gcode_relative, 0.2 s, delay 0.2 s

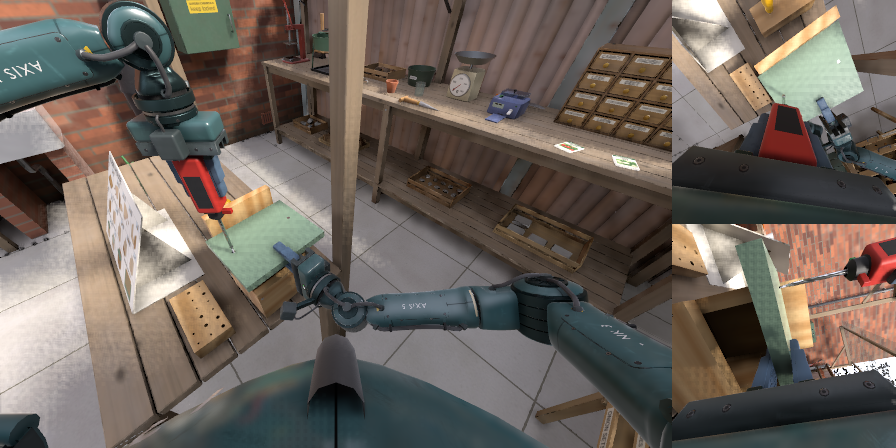R 459 124 210, 69 73 -1, 0 1 100, 18. L 455 225 385, -1 0 -100, 2 -100 0, 42. Base. Head 0 44. Camera 112 0 632, 72 0 -70, 0 -100 0

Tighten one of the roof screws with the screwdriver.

T1 G91 G1 X0.0 Y0.0 Z0.0 A0.0 B0.0 C0.0 S0.2
T2 G91 G1 X0.0 Y0.1 Z-9.5 A0.0 B0.0 C0.0 S31.8
